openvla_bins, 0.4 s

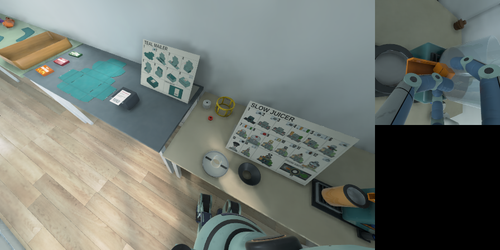R 702 270 428, 75 4 66, 59 41 -70, 35, tips 0 17 125, 26 15 146, -26 15 147. Base. Camera 1462, 0 -53 -85

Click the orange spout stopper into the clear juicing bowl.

128 128 128 128 128 128 46 128 128 128 123 125 129 134 125 129 128 128 128
